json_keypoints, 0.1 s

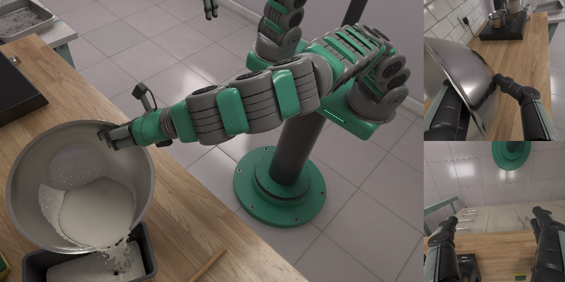R 455 -279 271, 0 0 -100, 5 100 0, 126, tips 0 -75 146, 12 74 147, -12 74 147. L 891 -63 227, 40 -75 -53, -91 -27 -30, 0, tips 0 7 144, 12 -16 146, -12 -4 146. Camera 1088 364 751, -49 -41 -77, -69 72 6
{"right": {"points": [454.8, -278.6, 390.6, 451.1, -351.6, 270.6, 458.4, -205.7, 270.6], "thumb": [0.0, -74.9, 145.6], "index": [11.5, 73.6, 146.7], "middle": [-11.5, 73.6, 146.7]}, "left": {"points": [843.2, 26.7, 290.1, 881.5, -66.3, 223.8, 900.1, -60.7, 229.9], "thumb": [0.0, 7.5, 144.4], "index": [11.5, -16.2, 146.4], "middle": [-11.5, -3.6, 146.0]}}

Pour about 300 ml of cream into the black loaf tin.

{"right": {"points": [454.7, -278.6, 390.6, 451.1, -351.6, 270.6, 458.3, -205.7, 270.6]}, "left": {"points": [843.3, 28.9, 290.7, 882.8, -64.6, 225.9, 901.0, -59.0, 232.1], "thumb": [0.0, -16.9, 128.8], "index": [11.5, 4.7, 137.5], "middle": [-11.5, -2.4, 145.6]}}
